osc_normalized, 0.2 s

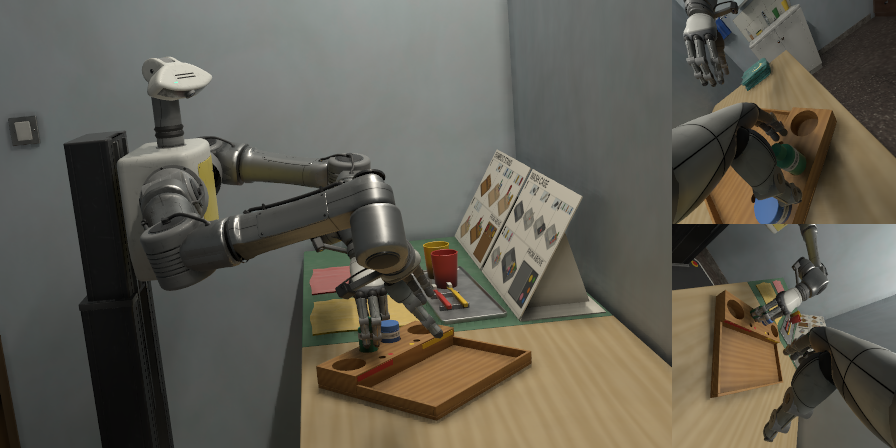R 531 -619 966, 45 18 -87, -9 98 15, 104, tips 9 -10 133, 25 112 135, 6 113 135, -11 113 131. L 445 -362 862, 0 -1 -100, -10 99 -1, 81, tips 11 -2 134, 26 -99 136, 7 -100 136, -11 -43 71. Base. Camera 396 -1998 1416, 0 98 -20, 100 -2 -10

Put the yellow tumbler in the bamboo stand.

[0.000, 0.000, 0.000, 0.000, 0.000, 0.000, -1.00, 0.000, 0.000, 0.000, 0.000, 0.000, 0.000, 0.000, 0.000, 0.000, 0.000, 0.000, 0.000, 0.000, -0.001, 0.080, 0.000, 0.000, 0.000, -0.56, 0.000, 0.000, 0.000, 0.000, 0.000, 0.000, 0.000, 0.000, 0.000, 0.000, 0.000, 0.000, 0.000, 0.000, 0.000]
